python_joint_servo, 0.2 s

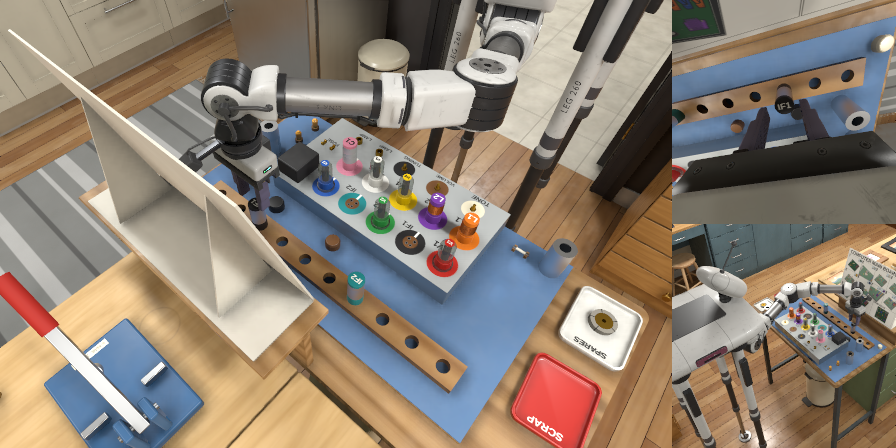R joints -22 101 89 71 79 94 131, 842 -146 976, 0 0 -100, 0 -100 0, 43. Torso joints 613. Base. Camera 1123 299 1572, -45 -39 -80, -66 75 0
arm.servo_j([-0.391, 1.771, 1.559, 1.234, 1.382, 1.645, 2.293])
arm.gripper.move(0.043)
torso.move(0.613)
base.move(0.000, 0.000, 0.000)

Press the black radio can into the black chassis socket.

arm.servo_j([-0.393, 1.761, 1.566, 1.242, 1.390, 1.632, 2.289])
